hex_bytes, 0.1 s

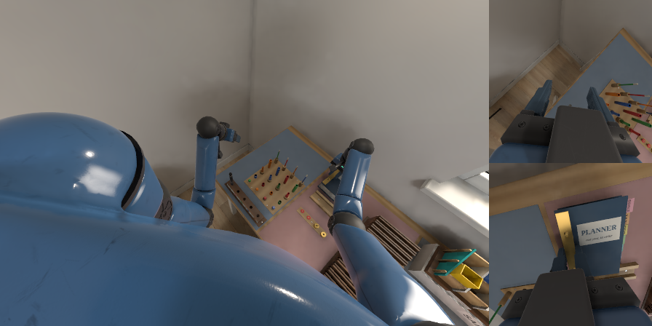R 450 731 375, 0 100 0, 60 0 -80, 19. L -66 590 495, 24 83 51, 95 -9 -31, 70. Base. Camera 1555, 0 86 52, 100 0 0

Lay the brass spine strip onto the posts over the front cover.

80080080080080080092D800800800800800800416800800800
